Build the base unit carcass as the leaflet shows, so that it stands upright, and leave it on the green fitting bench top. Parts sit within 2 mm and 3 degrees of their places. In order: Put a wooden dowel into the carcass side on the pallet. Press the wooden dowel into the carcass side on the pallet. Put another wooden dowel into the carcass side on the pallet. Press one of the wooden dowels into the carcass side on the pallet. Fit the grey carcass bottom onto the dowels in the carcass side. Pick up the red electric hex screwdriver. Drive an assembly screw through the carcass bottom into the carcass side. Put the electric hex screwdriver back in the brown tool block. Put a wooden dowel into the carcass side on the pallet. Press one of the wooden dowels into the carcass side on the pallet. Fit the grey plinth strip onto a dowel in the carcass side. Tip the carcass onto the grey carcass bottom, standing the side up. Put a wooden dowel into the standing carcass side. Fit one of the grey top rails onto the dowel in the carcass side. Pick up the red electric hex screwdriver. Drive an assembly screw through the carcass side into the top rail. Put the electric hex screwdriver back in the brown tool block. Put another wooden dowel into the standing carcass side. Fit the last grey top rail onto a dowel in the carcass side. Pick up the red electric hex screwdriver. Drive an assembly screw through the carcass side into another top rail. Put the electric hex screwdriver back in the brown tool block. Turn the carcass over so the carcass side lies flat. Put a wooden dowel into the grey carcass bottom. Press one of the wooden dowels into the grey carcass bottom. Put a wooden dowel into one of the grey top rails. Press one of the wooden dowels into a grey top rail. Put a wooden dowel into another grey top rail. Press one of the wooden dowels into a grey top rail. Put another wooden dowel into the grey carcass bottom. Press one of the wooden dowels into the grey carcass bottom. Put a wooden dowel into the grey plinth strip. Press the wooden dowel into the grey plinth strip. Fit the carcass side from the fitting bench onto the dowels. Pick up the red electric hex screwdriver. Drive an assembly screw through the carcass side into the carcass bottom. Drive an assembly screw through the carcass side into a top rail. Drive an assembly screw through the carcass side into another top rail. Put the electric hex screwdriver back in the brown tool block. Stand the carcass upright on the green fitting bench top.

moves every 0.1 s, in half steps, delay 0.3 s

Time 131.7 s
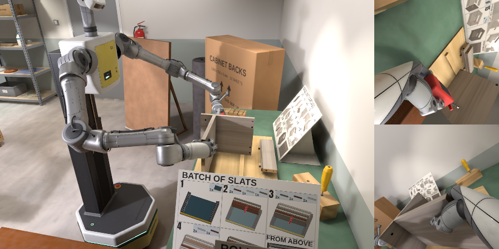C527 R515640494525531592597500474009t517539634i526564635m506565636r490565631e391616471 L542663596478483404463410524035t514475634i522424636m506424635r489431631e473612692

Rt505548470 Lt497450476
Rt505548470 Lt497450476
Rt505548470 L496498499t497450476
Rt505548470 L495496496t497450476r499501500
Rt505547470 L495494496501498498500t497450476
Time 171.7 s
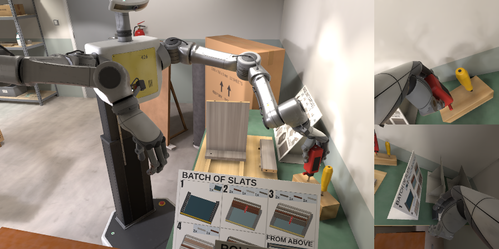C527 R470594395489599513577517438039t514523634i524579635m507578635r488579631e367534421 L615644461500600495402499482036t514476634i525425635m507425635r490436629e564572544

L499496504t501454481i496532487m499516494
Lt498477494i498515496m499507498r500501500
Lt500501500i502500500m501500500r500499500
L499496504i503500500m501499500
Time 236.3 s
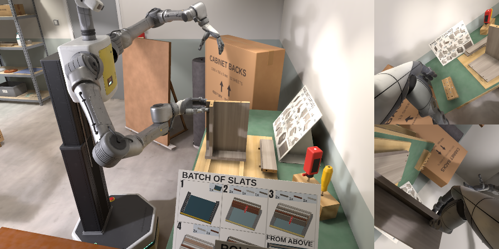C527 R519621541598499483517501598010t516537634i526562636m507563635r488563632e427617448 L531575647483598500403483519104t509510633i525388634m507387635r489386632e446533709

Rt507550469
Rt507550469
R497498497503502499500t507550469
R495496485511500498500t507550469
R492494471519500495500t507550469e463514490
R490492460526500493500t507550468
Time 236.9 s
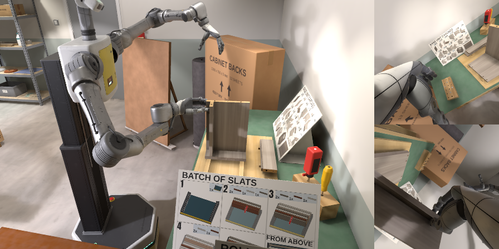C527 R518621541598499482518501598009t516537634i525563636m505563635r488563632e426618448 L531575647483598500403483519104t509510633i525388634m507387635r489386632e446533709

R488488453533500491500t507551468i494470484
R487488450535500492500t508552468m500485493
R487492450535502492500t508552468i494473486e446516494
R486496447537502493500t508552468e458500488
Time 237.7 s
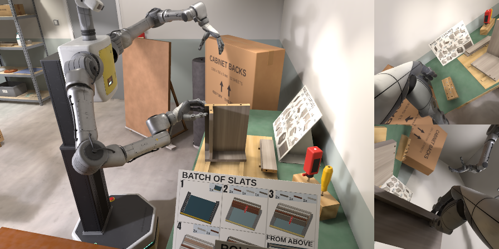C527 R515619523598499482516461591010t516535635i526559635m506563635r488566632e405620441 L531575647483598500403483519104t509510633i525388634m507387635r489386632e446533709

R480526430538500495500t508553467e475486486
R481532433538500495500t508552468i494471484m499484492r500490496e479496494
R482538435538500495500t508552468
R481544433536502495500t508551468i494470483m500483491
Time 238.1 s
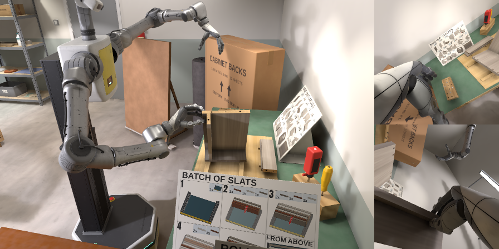C527 R511620507598498483513439578010t516535634i525559635m506563636r488566632e399613435 L530575647483598500403483519104t509510633i525388634m507387635r489386632e447533709

R483552429536502495500t508551468r501490496
R484560430537500493500t508551468r501491497
R483566429536500495500t508551469r500492497
R483572433536500495500t508550469
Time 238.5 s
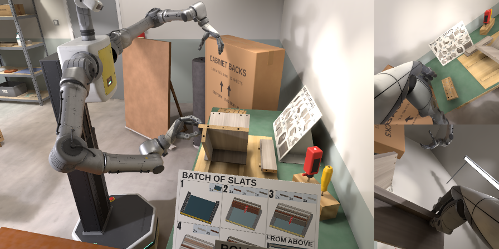C527 R507628491598499482510421560009t516537634i525561636m506563636r488565632e394613435 L530575647483598500403483519104t509510633i525388634m507387635r489386632e447533709

R483576438534502494500t508550469i494468482
R485576449532502495500t508550469r501495498
R487568461530502494500t508550469
R491552473526502495500t508550469
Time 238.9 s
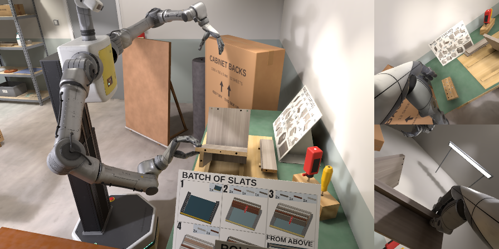C527 R504643476598499482506407537009t516537634i525562636m507563635r488564631e392620439 L531575647483598500403483519104t509510633i525388634m507387635r489386632e447533709

R494536483519502496500t508550469r500497499
R495524490511502498500t508551469m498485493
R496516494509502499500t508551469
R496514494506502500500t508551469
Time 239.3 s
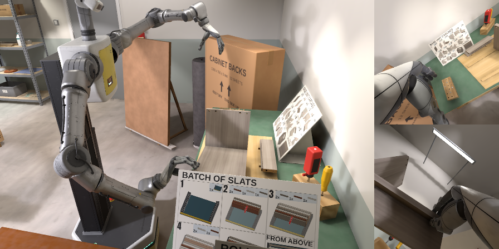C527 R502657467598499482502401516009t516537634i525562636m507562635r489563630e392628445 L531575647483598500403483519104t509510633i525388634m507387635r489386632e447533709

R496514494506502500500t508551469
R496514494507500498500t508551468
R496514494507500498500t508551468
R495512496507500498500t508551468
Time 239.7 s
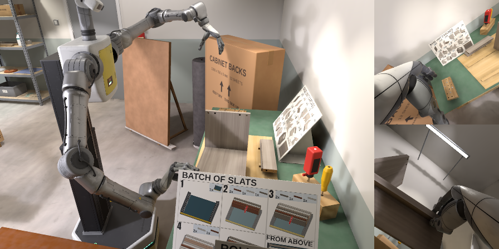C527 R502661465598499481501400509009t516537634i525562636m505562635r489563630e393631448 L531575647483598500403483519104t509510633i525388634m507387635r489386632e447533709

R495510496506500500500t508551468
R497504497t508551468
R496502499t508551468i494467481
R496502499500500500500t508551468
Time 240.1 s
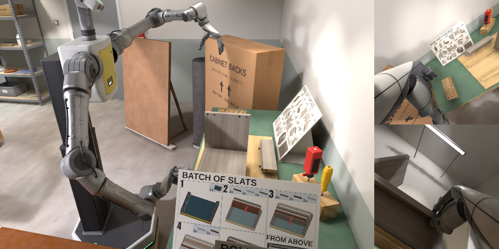C527 R501665464598499482500400502009t516537634i525562636m505562635r489563630e393634450 L531575647483598500403483519104t509510633i525388634m507387635r489386632e447533709

Rt508550468
Rt508550468m501485492r500497499
Rt508550468
R497502501t503529488i497482492m500492496r500498500
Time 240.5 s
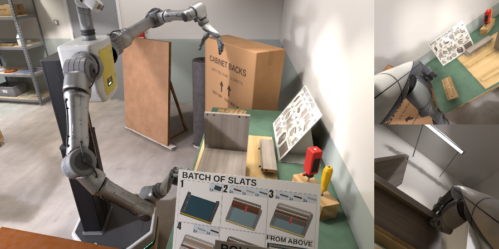C527 R501665464598499482499400501009t516537634i525562636m505563635r489563631e394634451 L531575647483598500403483519104t509510633i525388634m507387635r489386632e447533709

R497498501t500499500i500499500m499500500r500499500
R497498501498502499500i499500500r500500499
Ri499501500m499500500r500501500
Rt500501500m499501500
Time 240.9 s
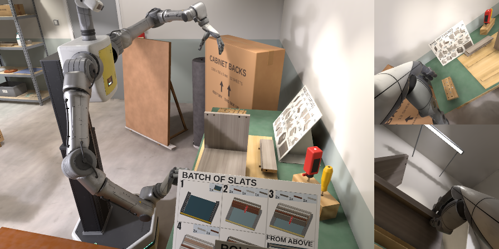C527 R501665464598499481499400501010t516537634i526563636m506563635r489564631e394634451 L531575647483598500403483519104t509510633i525388634m507387635r489386632e447533709

Rt500500499i500501500r500502500
Rt499496499i500504499m500505499r500505500
Rt499494499i500509498m501509499r500509500
R499498502t499492500i500510499m501511500r500511500
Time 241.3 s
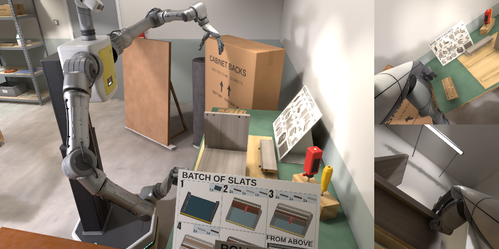C527 R501665464598498480499400502015t516534634i525565637m504565636r489565631e394634451 L531575647483598500403483519104t509510633i525388634m507387635r489386632e447533709

Rt499492501i500510500m501511501r500512500
Rt499494500i500507500m501507500
R499498502t499496500m501503500r500504500
Ri500501500m501500500r500500501
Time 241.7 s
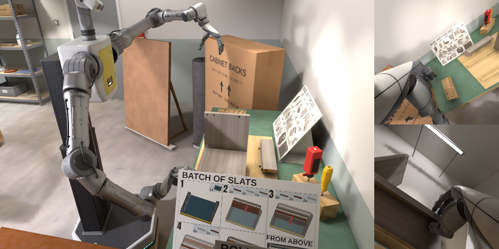C527 R501665464598499481499400502033t515526634i525575635m505576635r489577631e394634451 L531575647483598500403483519104t509510633i525388634m507387635r489386632e447533709

R497498501r500498500
R493498502
R477498504
R458496508
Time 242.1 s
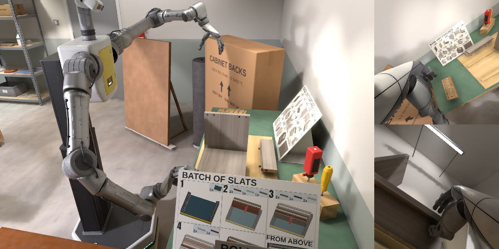C527 R501665464598499481499400502040t514522634i525579635m507579635r489580632e394634451 L531575647483598500403483519104t509510633i525388634m507387635r489386632e447533709

R451486511
R453474510
R470470506
R488474504
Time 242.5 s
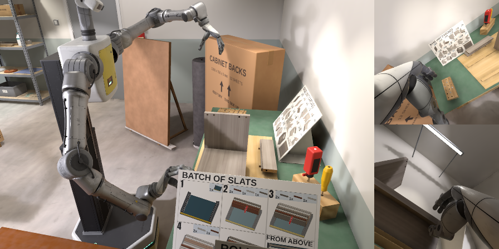C527 R494664466598499480499400502040t514522634i525578635m507579636r489579631e388633449 L531575647483598500403483519104t509510633i525388634m507387635r489386632e447533709

R497484501
hold
hold
hold
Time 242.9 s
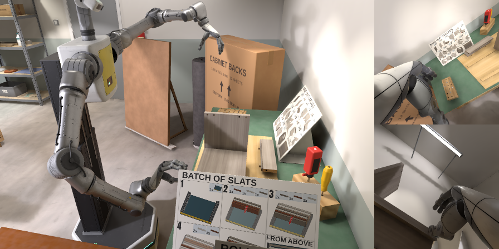C527 R490659467598499480499400502040t514522634i525578635m507579636r489579631e384630446 L531575647483598500403483519104t509510633i525388634m507387635r489386632e447533709

hold
R497498501t499497501i499505501m500495498r500499500
Rt498487502i497516502m499481486r499487495
Rt496476501i495527501m499471466r499468474
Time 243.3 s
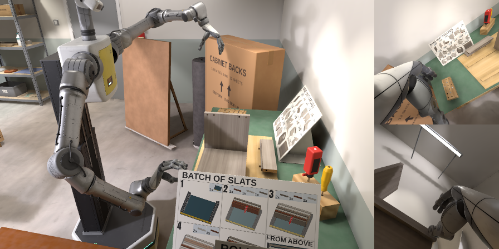C527 R490659466598499481499400502040t514522634i525578635m507579636r489579631e384630446 L531575647483598500403483519104t509510633i525388634m507387635r489386632e447533709

Rt496473498i494527498m500474457r500466453
Rt497480497i494517496m501487464r500480450
Rm501499482r501494470
Rm501499493r501501488
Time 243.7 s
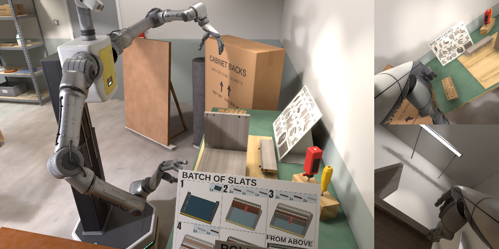C527 R490659466598499481499400502061t510500635i520605637m506549603r488548605e384630446 L531575647483598500403483519104t509510633i525388634m507387635r489386632e447533709

Rm500500495r501501495
R497496501t501505501i500501500m500500496
R497484501t501508501i500498500
R498470499t502511501i500494500
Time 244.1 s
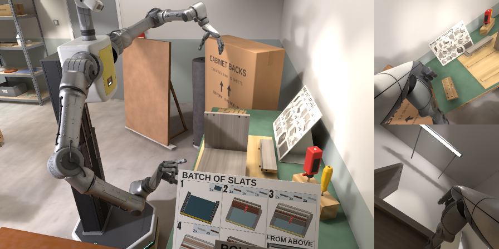C527 R490659466598498481499400502071t509490633i516608636m507546583r489543573e384630446 L531575647483598500403483519104t509510633i525388634m507387635r489386632e447533709

R498470499t502510500i500491500
R497476501t502510500i500490499
R499486502t502510500i500490500
R499494502t502511500i500490500
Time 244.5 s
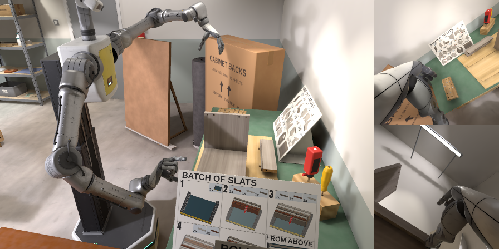C527 R490654466598499480499400502057t511502634i516601636m507547580r490544571e383627444 L531575647483598500403483519104t509510633i525388634m507387635r489386632e447533709

Rt502511500i500490500
Rt502510500i500489500
Rt502509500i500489500
Rt501508500i500489500 B500502500
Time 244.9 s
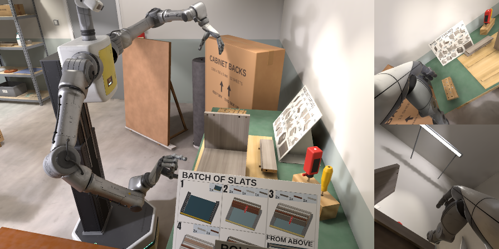C527 R490653466598499481499400502037t513514634i517588636m507547580r490544571e383626443 L531575647483598500403483519104t509510633i525388634m507387635r489386632e447533709

Rt501507500i500489500 B501508500
Rt501507500i500489500 B503518500
Rt502509500i500494499 B505529500
Rt500502500i500495499 B507538500
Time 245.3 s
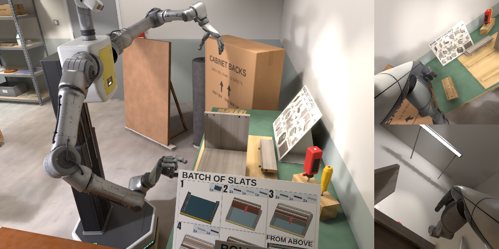C527 R490653467598499481499400502020t514525634i517575636m507547580r490544571e383626445 L531574648483598500403483518104t509510633i525388634m507387635r489386632e447533711

Rt501518495i503480493m500500498r500500498 B508546500
Rt500500501i500499500m500500499r499500500 B509553499
Rt500501501m500500501r500500501 B510558499
R496498499t500506498i500497499m500500499r499500500 B511562499
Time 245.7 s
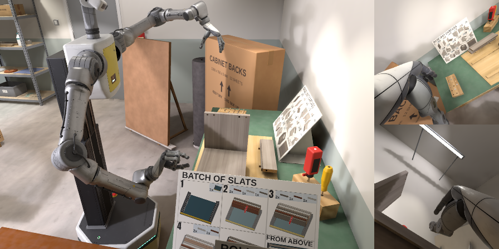C527 R494653484598499481499400502006t516533633i517563634m507547580r490544571e386626461 L534575665483598500403483518104t509510633i525388634m507387635r489386632e450533727

Rt500499500i499504501m500500501r500500501 B511565499
Rt500499500 B511566499
Rt499495502m500500501 B511564500
B511562500
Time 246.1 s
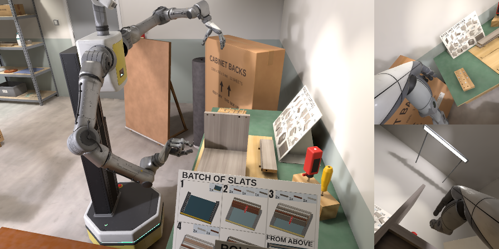C527 R498653510598499480499400502000t517540632i518559633m507547579r489544571e390626488 L539575691483598500403483519104t509510633i525388634m507387635r489386632e455533753

B510558499
B509552499
B508545500
B506537500
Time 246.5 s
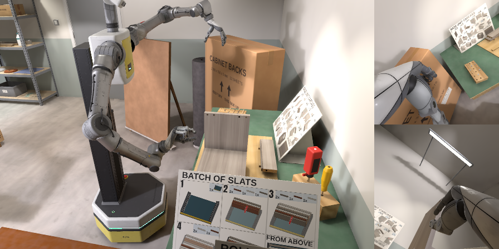C527 R503652538598498480499400502006t516535634i517566635m507547581r489544572e395626515 L544575719483598500403483519104t509510633i525388634m507387635r489386632e461533781

B504527500
B503518500
hold
hold
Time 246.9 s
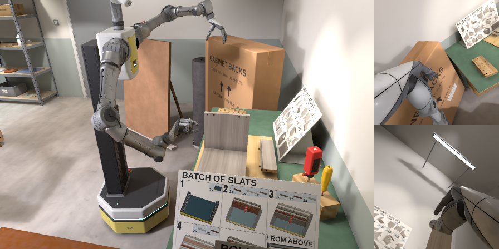C527 R506652555598498480499400502006t516535634i517566635m507547581r489544572e398626532 L547575736483598500403483519104t509510633i525388634m507387635r489386632e464533797

hold
hold
hold
hold
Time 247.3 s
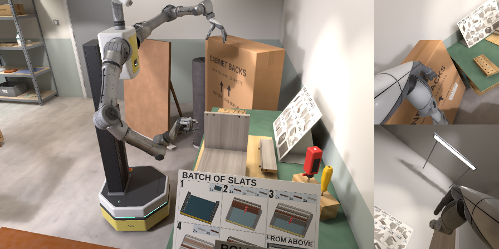C527 R506653556598499480499400502006t516535634i517566635m507547581r489544572e399626534 L548575736483598500403483519104t509510633i525388634m507387635r489386632e464533799

R513498527500498511500
R528498549502496522500
R539498566503496531500
R546498580503496537500
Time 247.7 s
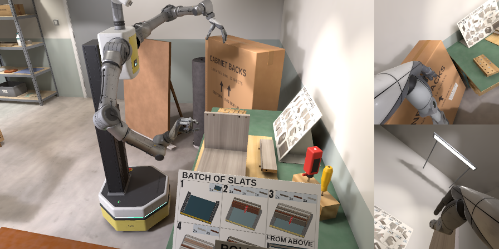C527 R508653558598502481502400502006t516535634i517566635m507547581r489544572e399626534 L548575737483598500403483519104t509510633i525388634m507387635r489386632e464533799

R550498588502494539500
R553498591501492541500
R553496591503492542500
R551498589503492542500e542530531
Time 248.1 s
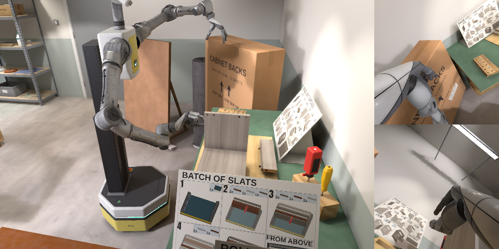C527 R518654575595527483528404500006t516535634i517566635m507547581r489543572e402627535 L548575736483598500403483519104t509510633i525388634m507387635r489386632e464533799

R553498589503492542500e556532537
R555498590503494542500e571530543
R554498592504494540500e588522543
R554498592504492540500e602510542
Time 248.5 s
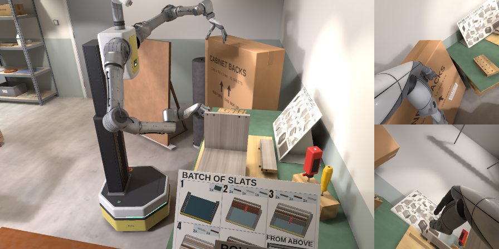C527 R530655594582556488556417501006t516535634i517566635m507547581r489543572e411634541 L548575737483598500403483519104t509510633i525388634m507387635r489386632e464533799

R555498590503492542500e614500544
R555498590500494543500e622488551
R553500589501494541500e621480558
R555500590503494542500e621474564
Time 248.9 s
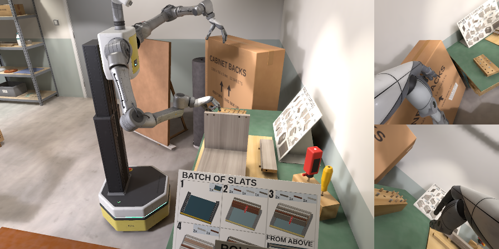C527 R542656615562578494578438502006t516535634i517566635m507547581r489543572e432637551 L548575737483598500403483519104t509510633i525388634m507387635r489386632e464533799

R556500588503494542500e617468573
R556498588503494542500e609462579
R556498588503494542500e603456587
R553500585502494539500e593452592
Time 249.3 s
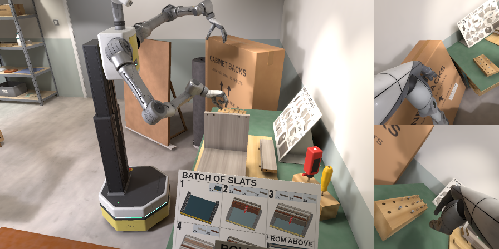C527 R553658634535594497594465506006t516535634i517566635m507547581r489543572e457632565 L548575737483598500403483519104t509510633i525388634m507387635r489386632e464533799

R543510570503494531500e571460583
R532522551504496523500
R518530526503498514500
R506530507
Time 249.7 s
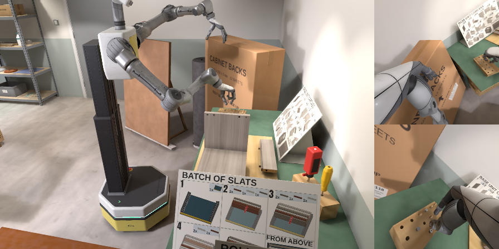C527 R564660653506600499599494510006t516535634i517566635m507547581r489543572e477623584 L548575737483598500403483519104t509510633i525388634m507387635r489386632e464533799

R499520497
hold
hold
hold
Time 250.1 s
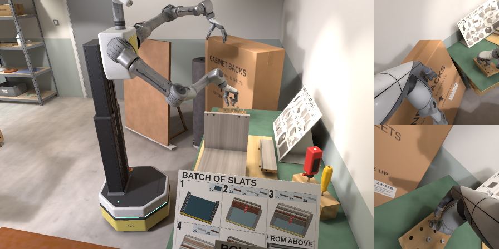C527 R567666657499600500599501511006t516535634i517566635m507547581r489543572e479622590 L548575737483598500403483519104t509510633i525388634m507387635r489386632e464533799

hold
hold
R498498495
R496498494
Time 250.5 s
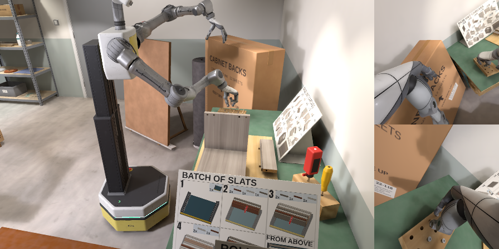C527 R567667657500600500599500511006t516535634i517566635m507547581r489543572e479622590 L548575737483598500403483519104t509510633i525388634m507387635r489386632e464533799

hold
R499496497
hold
hold
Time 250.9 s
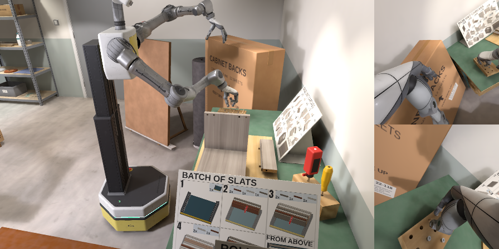C527 R566667657500600500599500511006t516535634i517566635m507547581r489543572e479622590 L548575737483598500403483519104t509510633i525388634m507387635r489386632e464533799

R497510497
R495522496
R497524497
R497520497
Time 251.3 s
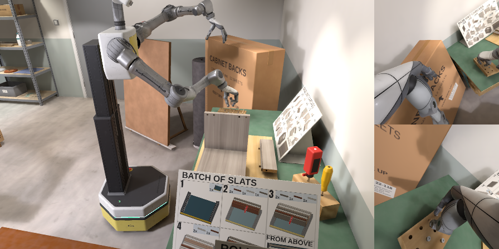C527 R567667656500600500599500511006t516535634i517566635m507547581r489543572e478623590 L548575737483598500403483519104t509510633i525388634m507387635r489386632e464533799

R497510497
hold
hold
R498500499
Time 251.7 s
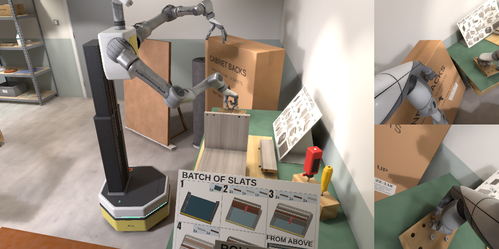C527 R566672656500600500599500511006t516535634i517566635m507547581r489543572e477624590 L548575737483598500403483519104t509510633i525388634m507387635r489386632e464533799

hold
hold
R498502499
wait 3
Ri500500501
hold
Ri500501501
hold
R496504499
hold
Ri500502500
hold
Ri500503500
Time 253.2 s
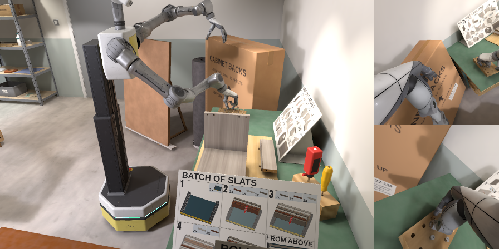C527 R567672656501600500599499511006t516535634i517566635m507547580r489543572e477624591 L548575737483598500403483519104t509510633i525388634m507387635r489386632e464533799

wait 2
R498506499i499502501
Rt500499500
hold
R496506499
hold
Ri499503500
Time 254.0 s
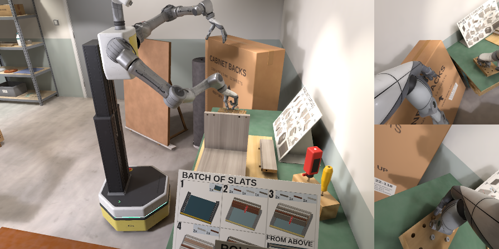C527 R567672656500600500599500511006t516535634i517566635m507547580r489543572e477624591 L547575737483598500403483519104t509510633i525388634m507387635r489386632e464533799

hold
Ri499504500
Ri499503501
R496506499
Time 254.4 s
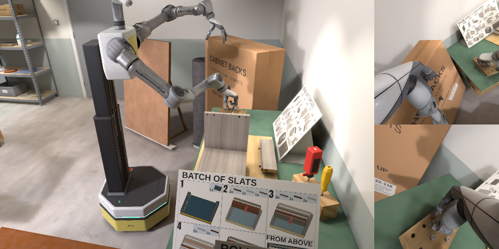C527 R567672656500600500599500511006t516535634i517567635m507547580r489543572e477624591 L548575737483598500403483519104t509510633i525388634m507387635r489386632e464533799

Rt500505499i500496499m500500499r500500499
Rt501511497i502490497m500500496r500500497
Rt501512497i502489497
R494506498t500506498i501493498m500500497r500500497
Rt499498501i499502501m500500497r500500497
Rt499495501i499504501m500500497r500500497
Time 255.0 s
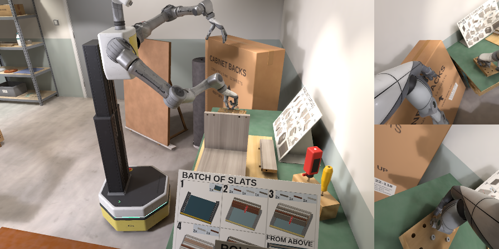C527 R567672657501600500599499511000t517541633i518561634m507547577r489544569e477625591 L548575737483598500403483519104t509510633i525388634m507387635r489386632e464533799

Rt499499500i500501500r500501498
Rt500503499i501498499m500500498r500501498
Rt500504499i501497499m500500497r500501498
Rt500503499m500500497r500501497
